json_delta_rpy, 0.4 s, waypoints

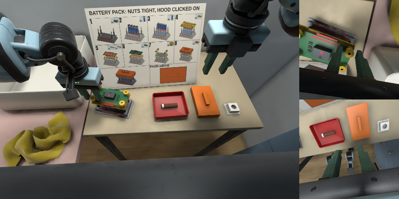R 447 -194 1021, 1 1 -100, 0 -100 -1, 35. L 461 180 894, 1 0 -100, 12 99 0, 29. Base. Head -3 58. Camera 183 -4 1296, 53 -3 -84, -5 -100 0

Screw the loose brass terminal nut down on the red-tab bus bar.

{"right": {"position": {"x": 0.1, "y": 0.5, "z": -0.3}}, "left": {"position": {"x": -0.3, "y": 0.5, "z": -1.1}, "rotation": {"roll": -0.4, "pitch": 0.4, "yaw": 53.3}}, "base": {"forward": -0.2, "left": 0.1, "turn_left": 0.0}, "head": {"pan": 0.0, "tilt": -0.1}}
